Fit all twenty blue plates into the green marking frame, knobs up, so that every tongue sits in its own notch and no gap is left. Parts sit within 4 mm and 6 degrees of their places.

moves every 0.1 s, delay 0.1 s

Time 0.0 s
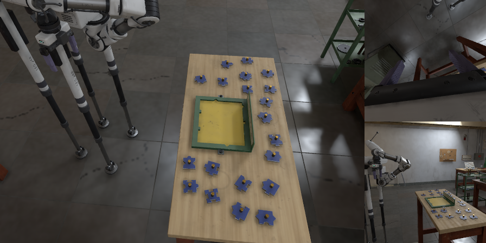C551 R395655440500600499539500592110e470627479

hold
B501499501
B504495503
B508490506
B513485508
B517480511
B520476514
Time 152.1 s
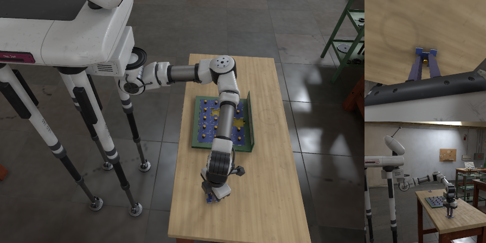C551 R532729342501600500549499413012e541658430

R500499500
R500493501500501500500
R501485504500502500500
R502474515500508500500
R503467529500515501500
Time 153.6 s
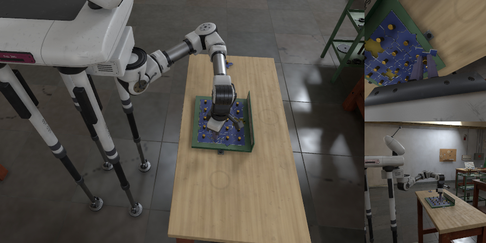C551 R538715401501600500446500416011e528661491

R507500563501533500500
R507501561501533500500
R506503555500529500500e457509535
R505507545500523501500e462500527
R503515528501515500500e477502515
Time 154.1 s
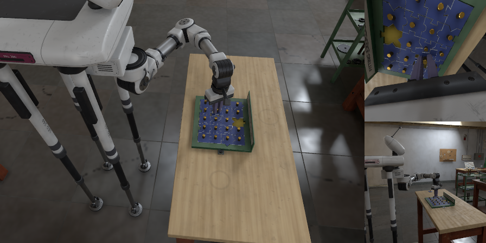C551 R541715434501600500408501461011e505670516

R502522512501507500500
R501520503
R500512500
R499505500
hold
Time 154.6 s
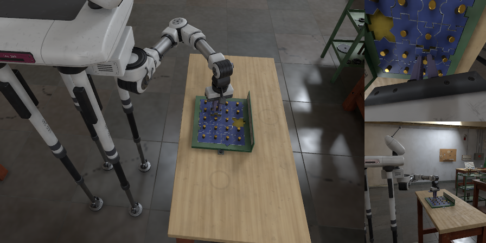C551 R542724442500600501403500474011e499673520

hold
hold
R501501499
R501504499500499500500
R501505499
R500506500
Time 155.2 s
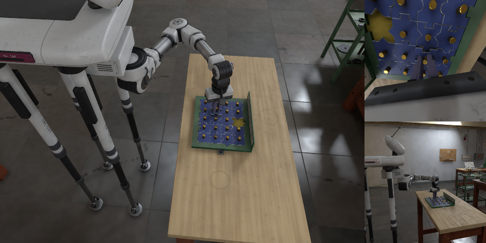C551 R542725442500600501403501474011e499673520

R499506500
R499506500
hold
hold
hold
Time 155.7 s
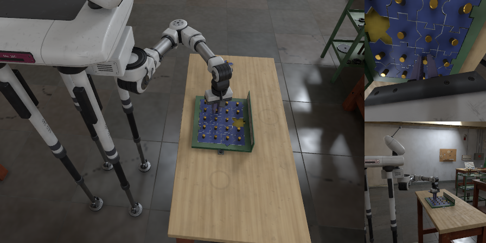C551 R542728442501600501404501473011e499675520

R500501500500500500515
hold
hold
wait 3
R500499500
R500493500
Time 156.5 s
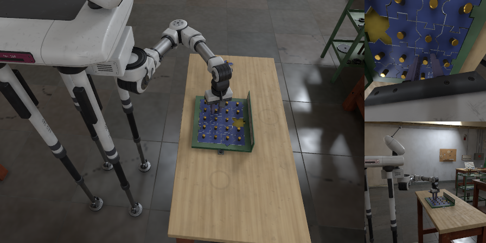C551 R542728442501600501404501473026e499675520

R501486501
R502479505
R503476513
R507484529
R512494545
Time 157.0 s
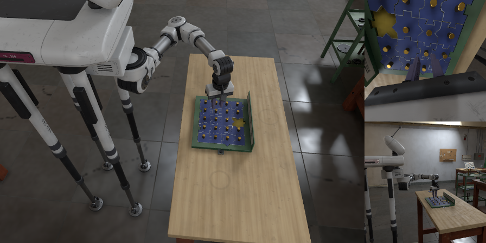C551 R543720444501600501404501474026e497671521

R515499556
R516500560
R516500561
R516500562e475506508
R516501562e480507506
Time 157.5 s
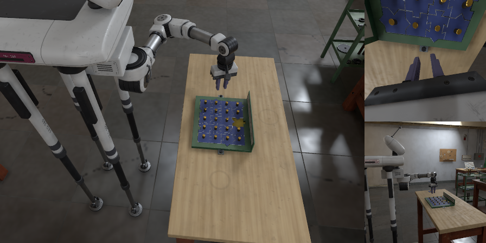C551 R550718474500600500404500473026e480673529

R517500561
R517500561
R516501561
R516501562
R516501559
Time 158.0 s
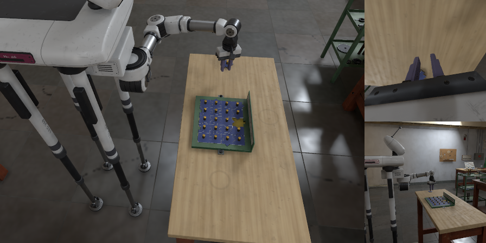C551 R558718508500600500404500473026e473675530

R514505549
R511510536
R507512520
R503511507
R501506500
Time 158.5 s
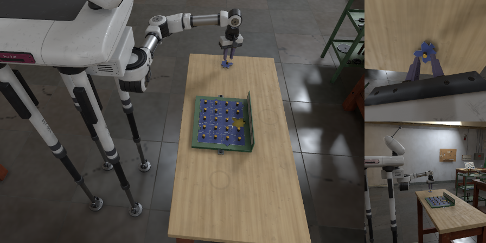C551 R564722531499600500404499473026e475675530

R501502499
hold
hold
R500507500
R500513500
